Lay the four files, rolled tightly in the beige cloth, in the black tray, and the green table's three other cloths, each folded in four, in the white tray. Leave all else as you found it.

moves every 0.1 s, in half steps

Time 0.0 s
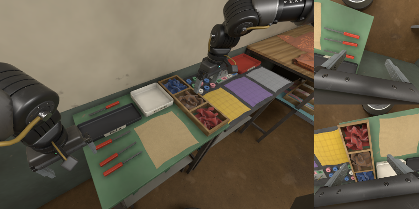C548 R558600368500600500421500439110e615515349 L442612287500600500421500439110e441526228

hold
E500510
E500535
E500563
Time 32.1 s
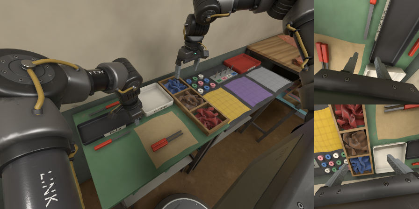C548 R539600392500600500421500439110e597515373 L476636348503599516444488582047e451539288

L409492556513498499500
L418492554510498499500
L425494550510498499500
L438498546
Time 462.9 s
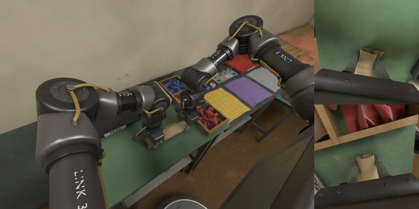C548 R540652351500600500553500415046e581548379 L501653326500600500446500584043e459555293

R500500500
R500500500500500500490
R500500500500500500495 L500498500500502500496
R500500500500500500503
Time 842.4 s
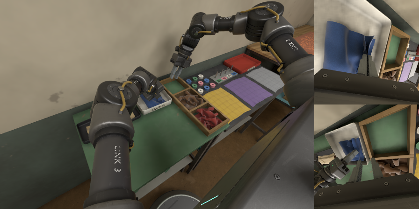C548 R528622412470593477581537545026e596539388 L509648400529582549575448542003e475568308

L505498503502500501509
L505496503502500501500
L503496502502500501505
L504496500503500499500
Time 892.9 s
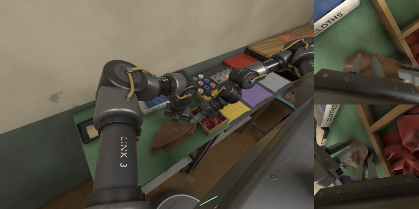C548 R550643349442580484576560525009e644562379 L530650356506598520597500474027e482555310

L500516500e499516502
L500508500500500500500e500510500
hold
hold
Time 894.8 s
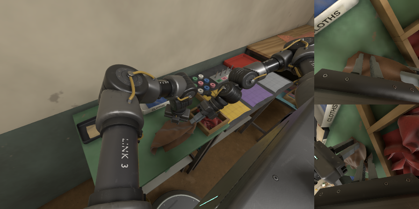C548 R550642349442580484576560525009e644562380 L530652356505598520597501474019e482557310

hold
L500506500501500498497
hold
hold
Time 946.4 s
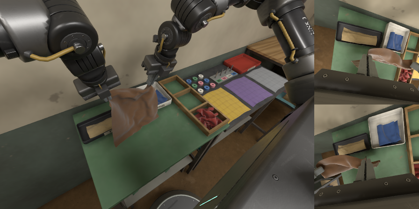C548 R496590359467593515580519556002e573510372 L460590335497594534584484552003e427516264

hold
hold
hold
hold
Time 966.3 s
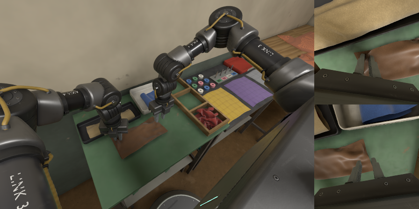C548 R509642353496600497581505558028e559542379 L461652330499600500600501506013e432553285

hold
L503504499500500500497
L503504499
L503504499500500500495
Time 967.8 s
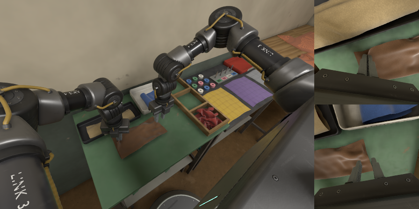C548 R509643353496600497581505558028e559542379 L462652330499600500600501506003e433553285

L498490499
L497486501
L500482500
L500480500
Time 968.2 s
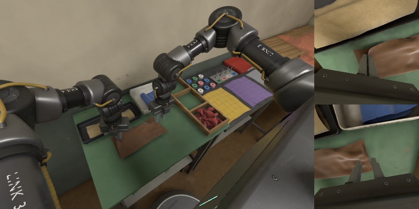C548 R509642353496600497581505558028e559542379 L462649330500600500600500506003e433551285

L500482500
L500484500
hold
hold
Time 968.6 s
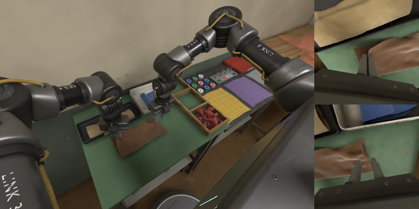C548 R509642353496600497581505558028e559542379 L462646330500600500600500506003e433549285

hold
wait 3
L500500500500502504500
L498500499499502513500
L498502499498500522500
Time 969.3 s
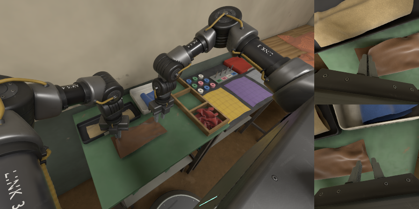C548 R509642353496600497581505558028e559542379 L462647330496600499600504506003e434549286

L500504500498500529500
L502504501498500532500
L500504500498500532500e564490545
L500504500497500527500e561484539
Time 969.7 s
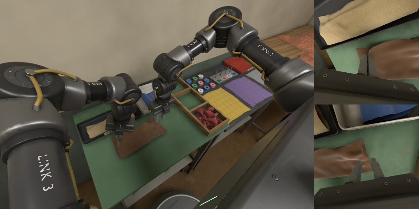C548 R509642353496600497581505558028e559542379 L462648330474597498596526505003e445547295

L500504500498500518500
L503508499e524500515
L503508499500500500500e507500504
L507510500502500494500
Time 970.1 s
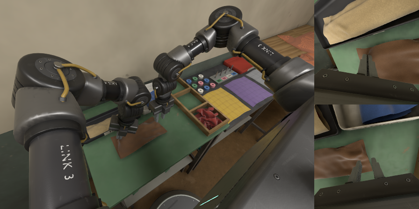C548 R509642353496600497581505558028e559542379 L462649330467594497594533505003e451546298

L512512500501500491500
L513508501500500488500
L512508500501500487500
L507506500502500482500
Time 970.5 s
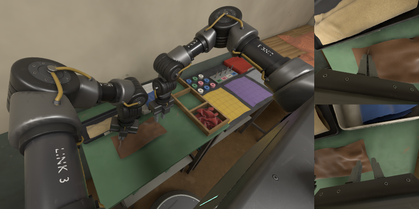C548 R509642353496600497581505558028e559542379 L465651330475597498597525506003e448548297

L504504498502500478500e453514470
L503502499503500473500
L502502501502500471500
L500502500502500475500
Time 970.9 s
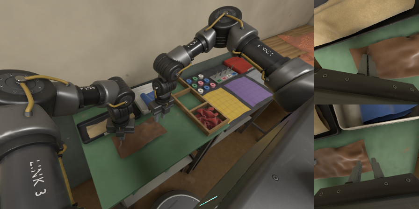C548 R509642353496600497581505558028e559542379 L465652330490599499599510506003e438550290

L500502500502500482500
L502500501502500489500
L502500501500500496500
hold
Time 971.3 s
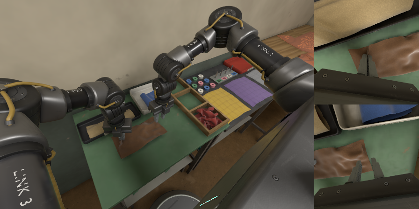C548 R509642353496600497581505558028e559542379 L465652330501600500600499506003e434552287

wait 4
L501502498
hold
hold
L500502500
hold
hold
hold
L500502500
hold
L500504500
hold
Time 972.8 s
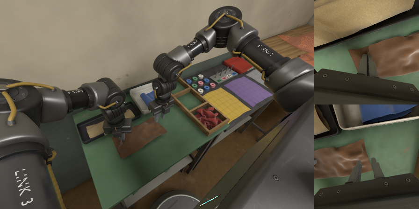C548 R509642353496600497581505558028e559542379 L465652330501600500600499506003e434552287

hold
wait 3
L498502499500500500510
L498502499500500500506
L496502500500500500505
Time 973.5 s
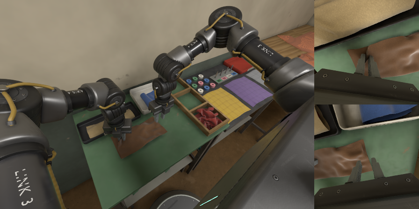C548 R509643353496600497581505558028e559542379 L465652330501600500600499506007e434552287

L496502500
L494502498500500500505
L494502498
L493502500500500500503
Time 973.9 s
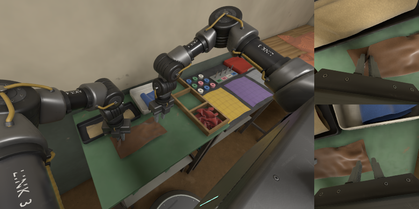C548 R509642353496600497581505558028e559542379 L464653330501600500600499506015e434552286

L493502500
L494502498500500500503
L496504500
L496504500500500500504
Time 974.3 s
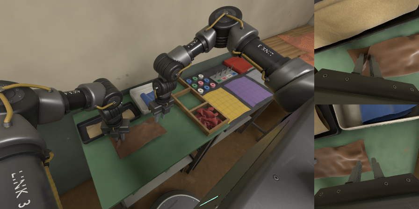C548 R509642353496600497581505558028e559542379 L463653330501600500600499506021e433552286

L494502498
L491504499500500500503
L491504499
L494504498500500500503
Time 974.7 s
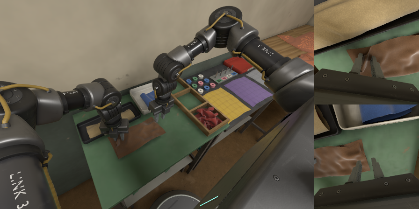C548 R509642353496600497581505558028e559542379 L462653330501600500600499505026e433552285

L494504498
L494504498
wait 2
L498502499
hold
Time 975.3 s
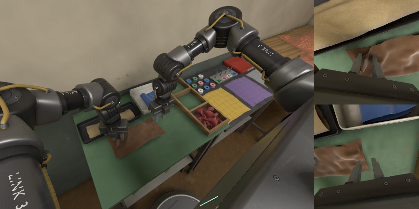C548 R509642353496600497581505558028e559542379 L461652330501600500600499505026e432552285

hold
L498496499
L498490499499498502500
L498482499499496502500
L499476497499494502500
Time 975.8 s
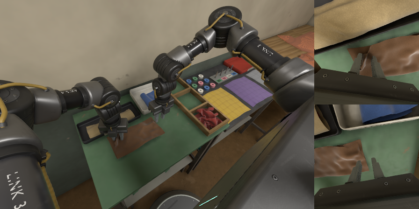C548 R509643353496600497581505558028e559542379 L461651329501600499600499507027e433551285

L498468492500484500500
L500464486500472500500
L499468483500468500500
L500476486500474500500
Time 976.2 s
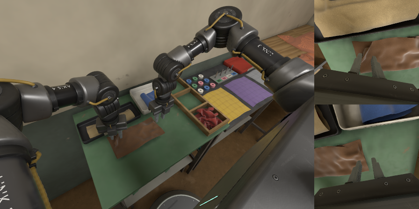C548 R509642353496600497581505558028e559542379 L461644327500600500597500524027e430547282

L500488493500486500500
L501494498500494500500
hold
hold
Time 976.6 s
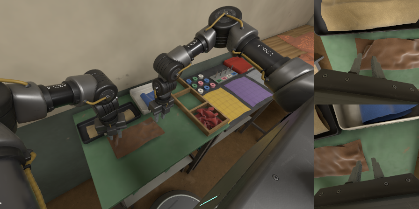C548 R509643353496600497581505558028e559542379 L461642326500600500595500530027e429546281

hold
L503506502499512502497
L505512508499522502493
L505518510499532502500
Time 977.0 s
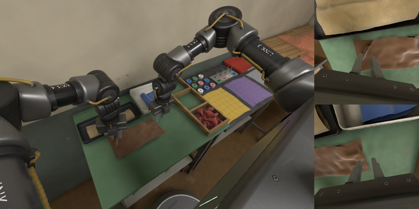C548 R509642353496600497581505558028e559542379 L461644327500600499598501520020e431546282

L505520510501534503495
L503522507502526501500
L502522504500514500500
L502522501500506500500
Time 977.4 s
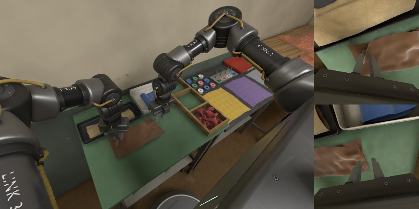C548 R509642353496600497581505558028e559542379 L462648328499600499600501504018e433549285

L500522500
L500518500
L500512500
L500506500
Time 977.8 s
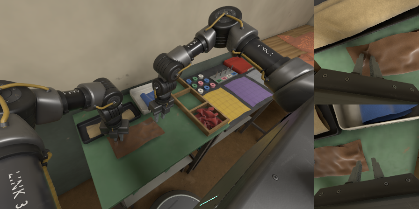C548 R509642353496600497581505558028e559542379 L462652329499600500600501503018e433552285

hold
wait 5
L500502500
L500504500
L500506500
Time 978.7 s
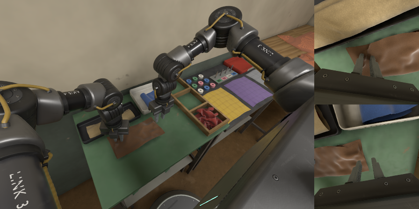C548 R509642353496600497581505558028e559542379 L462652329499600500600501504018e433552285

L501506498
L501506498
hold
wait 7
L500508500499500502500
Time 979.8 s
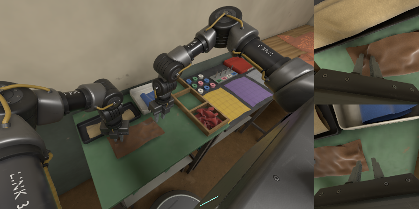C548 R509642353496600497581505558028e559542379 L462652329498600500600502504018e433552285

hold
L501506498
hold
hold
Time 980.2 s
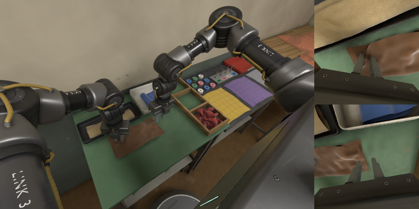C548 R509642353496600497581505558028e559542379 L462652329497600500600503504018e433552286

hold
hold
L500506500500500500503
L498506499
L497506498500500500506
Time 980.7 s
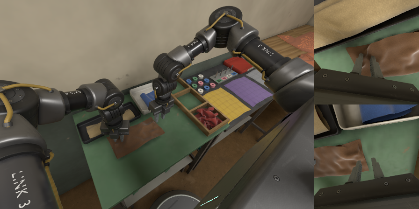C548 R509642353496600497581505558028e559542379 L462652329497600500600503504023e433552286

L496506500
L496506500498500499504
L494506498
L494506498500500500503
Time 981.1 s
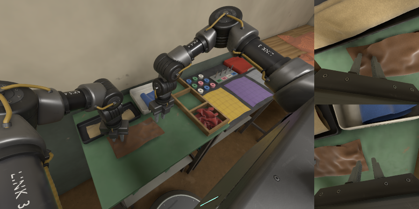C548 R509642353496600497581505558028e559542379 L461652329497600499600503504029e433552286

hold
L496506500500500500503
L494506498
L494506498500500500504
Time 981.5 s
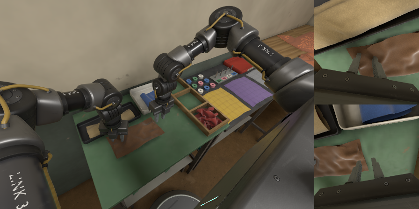C548 R509642353496600497581505558028e559542379 L460652329498600500600502504035e433552285

L494506498
L494506498500500500504
hold
L494508498499500502503
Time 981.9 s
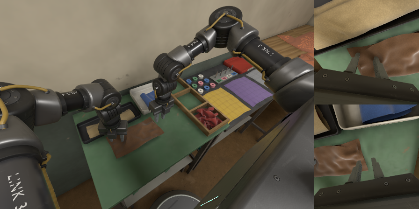C548 R509642353496600497581505558028e559542379 L460652329498600500600502504041e432552285

L494506498
L494506498500500500504
L494506498
L495506497500500500503
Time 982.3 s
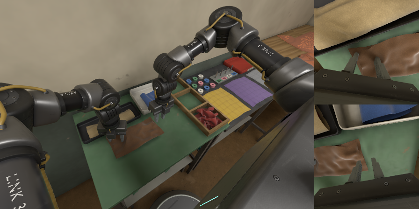C548 R509642353496600497581505558028e559542379 L459652328498600500600502504048e432552284

L494506498
hold
L497506498499500502497
hold
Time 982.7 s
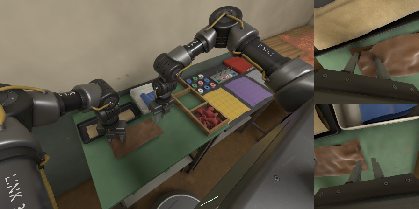C548 R509642353496600497581505558028e559542379 L459652328498600500600502503046e431552284

L498508499
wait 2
L497500498500498500500
L497492498
L498484499498498499500
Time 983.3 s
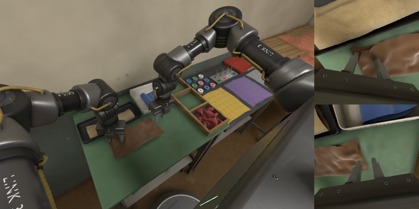C548 R509643353496600497581505558028e559542379 L458652328499600500600501504046e431552283

L499478497498494499496
L500478493500488500500
L499482487500482500491
L497484482500476500500
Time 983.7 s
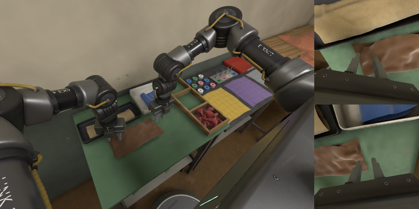C548 R509642353496600497581505558028e559542379 L458648327499600499599501512037e430549282

L498486477500470500495
L498490477500468500500
R498500499 L501494477501468498500
R493506493 L503498476502466497500
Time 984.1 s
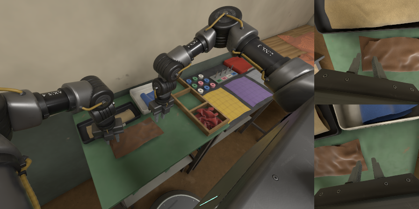C548 R509642353496600497581505558028e559542379 L458645322500600500594500534032e426549278

R484510485500500500503 L503502473503466495500
R480512480 L502504475503470495500
R480510483 L502502482502478494500
R490508489 L503502492500488496500
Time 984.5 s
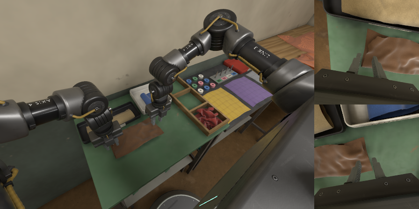C548 R505645350496600497581505558031e555544377 L458646317503600502584496554032e422551273

hold
hold
hold
R500498500500502500500
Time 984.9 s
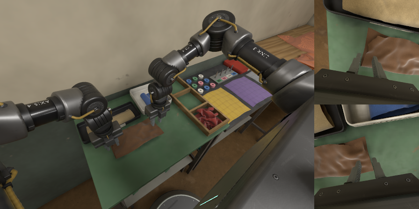C548 R505645349496600497581505558031e554545377 L459646317504600502583496555032e421552272

hold
R500500500
hold
hold
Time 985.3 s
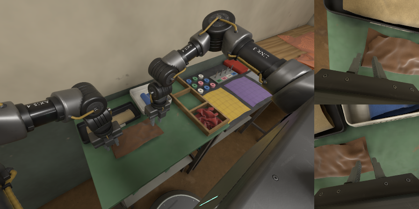C548 R505645349496600497582505557031e554545377 L458646317504600502583496555032e421552272

hold
R498506499 L498504499
R497514501500498500500 L499510502
R497520501 L498518503503500499500
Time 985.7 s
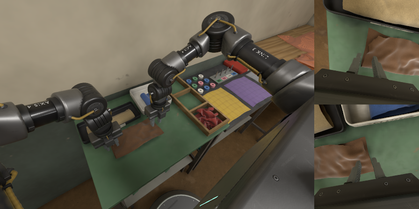C548 R505647349496600497581505558031e554546377 L458647317504600502583496555032e421552272

R496524502499496502500 L498522506
R497524501 L500520504
R497518501 L500514504
L499508502
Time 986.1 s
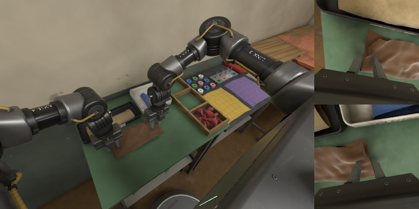C548 R504651350496600496580506559031e553550377 L458651318504600503584495555032e421555273

R500502500
hold
hold
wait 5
R500502500 L502502501
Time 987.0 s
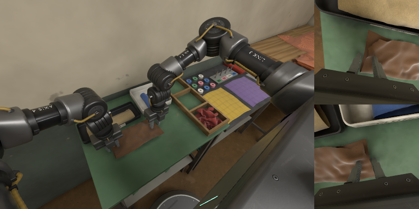C548 R504651350496600496580506559031e553550377 L458651318504600503584495555032e421556273

R500504500 L502506501
R500506500 L500506500
R500506500 L500506500
R501506498 L500506500
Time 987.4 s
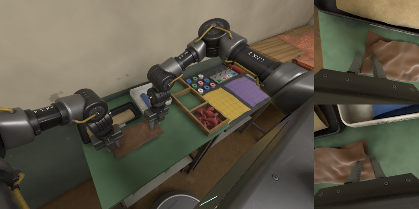C548 R504653350496600496580506559031e553551377 L458653318504600503583495555032e422557273

R499506497 L501506498
L501506498
hold
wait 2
R501506498499500502500
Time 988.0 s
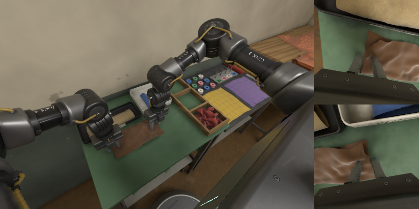C548 R504653350496600497580505559031e552551376 L458653318504600503584495555032e422557273

hold
hold
hold
R501506498499500497500
hold
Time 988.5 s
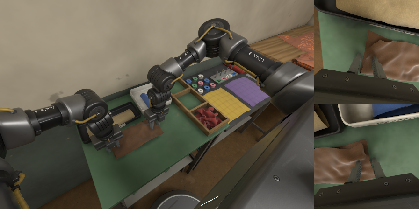C548 R504653350496600497580505559031e552551376 L458653318504600503584495555032e422557273

R500506500501500498500
hold
hold
hold
L501508498
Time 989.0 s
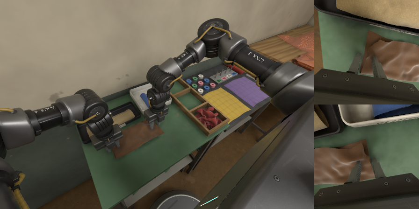C548 R504653350496600498580504559031e552551376 L458653318504600503584495555032e422557273

hold
L501506498
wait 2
L501506498499500502500
hold
L501506498497500501500
hold
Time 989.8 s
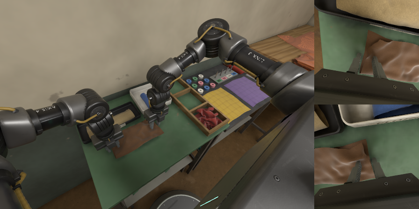C548 R504653350496600498580504559031e552551376 L458653318503600503584496555032e422557274

hold
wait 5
R501506498500500500497 L500508500500500500497
R499506497
R498506499499500497494 L503506499499500502494
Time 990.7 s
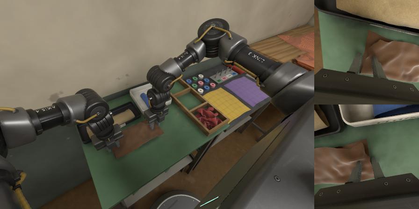C548 R504653350496600498580505559028e552551376 L458653318503600503583496555031e422557274

R497506498 L503506502
R498506499500500500496 L502506501497500501496
R498506499 L503506502498500499500
R498506499500500500497 L502508501500500500496
